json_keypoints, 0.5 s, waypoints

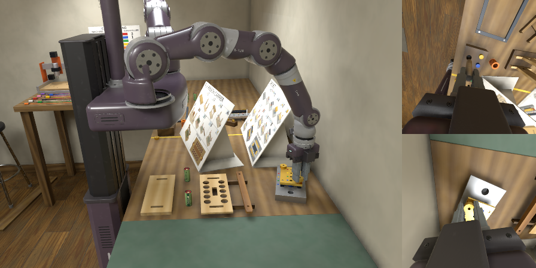R 526 -62 925, 0 1 -100, -95 -30 0, 23. L -3 605 1018, 0 0 -100, 100 9 0, 17. Base. Camera 187 -994 1488, 1 92 -39, 100 -2 -3
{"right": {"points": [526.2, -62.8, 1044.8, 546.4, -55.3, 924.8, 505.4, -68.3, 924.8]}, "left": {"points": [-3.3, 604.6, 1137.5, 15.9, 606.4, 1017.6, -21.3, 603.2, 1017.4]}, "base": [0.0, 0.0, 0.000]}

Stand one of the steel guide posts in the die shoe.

{"right": {"points": [525.2, -63.7, 1044.7, 548.4, -73.3, 924.6, 501.9, -52.3, 924.8]}, "left": {"points": [-3.3, 604.1, 1138.4, 11.5, 605.5, 1018.4, -16.9, 603.1, 1018.3]}, "base": [0.1, -0.2, 0.000]}
